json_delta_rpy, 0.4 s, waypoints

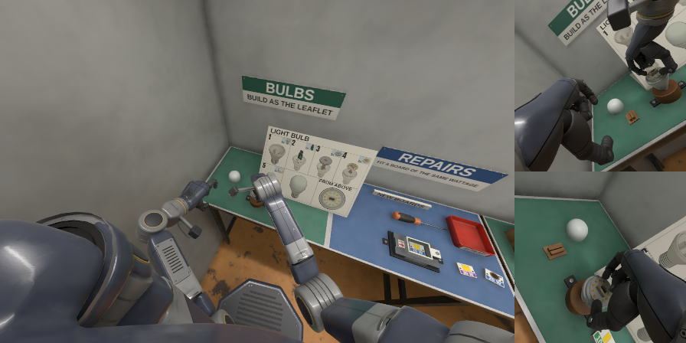R 487 106 76, 1 0 -100, 93 37 1, 23, tips 16 20 107, 17 72 107, 6 44 66, -10 41 59, -21 40 54. L 398 260 139, 46 -11 -88, -86 21 -47, 37, tips 15 -11 113, 15 -82 114, 6 -43 74, -10 -40 66, -21 -39 60. Base. Camera 107 18 704, 61 14 -78, 22 -98 0

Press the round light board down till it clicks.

{"right": {"position": {"x": 0.1, "y": -0.1, "z": -0.2}, "grip": 0.29, "thumb": {"thumb_x": -0.1, "thumb_y": -3.3, "thumb_z": -0.1}, "index": {"index_x": -0.5, "index_y": 3.6, "index_z": 0.0}, "middle": {"middle_x": 0.0, "middle_y": 0.0, "middle_z": 5.1}, "ring": {"ring_x": 0.0, "ring_y": -1.0, "ring_z": 4.1}, "little": {"little_x": -0.1, "little_y": -1.0, "little_z": 3.1}}, "left": {"position": {"x": 0.1, "y": 0.2, "z": -0.1}, "thumb": {"thumb_x": -0.1, "thumb_y": 0.0, "thumb_z": 0.0}, "index": {"index_x": -0.2, "index_y": -0.3, "index_z": 0.4}, "middle": {"middle_x": 0.0, "middle_y": 0.0, "middle_z": -0.8}, "ring": {"ring_x": 0.0, "ring_y": -0.1, "ring_z": 0.0}, "little": {"little_x": 0.2, "little_y": 0.1, "little_z": 0.1}}, "base": {"forward": -0.1, "left": -0.2, "turn_left": 0.0}}
